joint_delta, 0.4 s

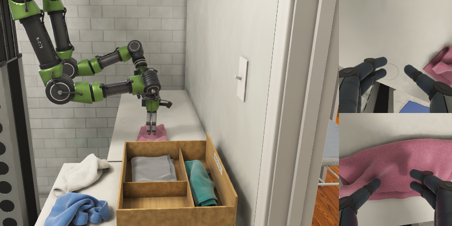R joints -12 9 88 38 -83 109, 523 -62 44, 0 0 -100, -13 -99 0, 50, tips 0 -34 146, 12 33 147, -12 33 146. L joints 6 -1 112 40 -94 117, 481 189 118, 2 -3 -100, 42 -91 4, 29, tips 0 24 145, 12 -23 146, -12 -23 147. Torso joints 706. Base. Camera 494 -1484 602, 7 94 -32, 100 -7 1

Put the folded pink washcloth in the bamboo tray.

R501500478503511482500t500500500m500500500 L500500500500500500501t500500500i500500500m500500500 B500500500
